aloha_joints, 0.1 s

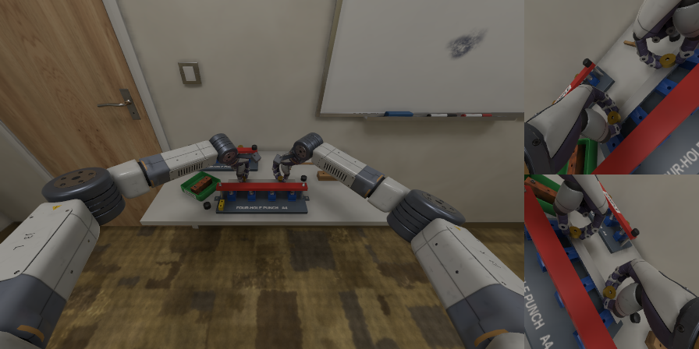R joints 73 23 -69 68 63 -61 12, 714 -77 55, 0 0 -100, 86 51 0, 19, tips 14 29 124, 23 63 124, 6 64 125, -10 42 56, -22 42 51. L joints 84 24 -90 71 62 -57 40, 714 82 55, 0 1 -100, -97 26 0, 19, tips 15 -29 124, 24 -63 125, 6 -64 125, -10 -42 56, -22 -41 51. Torso joints 560. Base. Head 0 38. Camera 137 0 528, 79 0 -62, 0 -100 0
[1.470, 0.417, -1.567, 1.245, 1.090, -0.988, 0.703, 0.20, 0.015, -0.029, 0.124, 0.024, -0.063, 0.125, 0.006, -0.064, 0.125, -0.010, -0.042, 0.056, -0.022, -0.041, 0.051, 1.279, 0.394, -1.209, 1.183, 1.099, -1.056, 0.206, 0.20, 0.014, 0.029, 0.124, 0.023, 0.063, 0.124, 0.006, 0.064, 0.125, -0.010, 0.042, 0.056, -0.022, 0.042, 0.051, 0.560, 0.000, 0.000, 0.000, 0.003, 0.666]

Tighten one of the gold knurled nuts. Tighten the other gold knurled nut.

[1.459, 0.436, -1.534, 1.153, 1.408, -0.879, 0.124, 0.04, 0.016, -0.047, 0.118, 0.022, -0.052, 0.122, 0.006, -0.054, 0.122, -0.010, -0.043, 0.056, -0.021, -0.042, 0.051, 1.292, 0.365, -1.247, 1.245, 0.850, -1.179, 0.698, 0.04, 0.017, 0.051, 0.116, 0.022, 0.057, 0.122, 0.005, 0.053, 0.120, -0.010, 0.043, 0.056, -0.021, 0.041, 0.052, 0.558, 0.000, 0.000, 0.000, 0.002, 0.666]
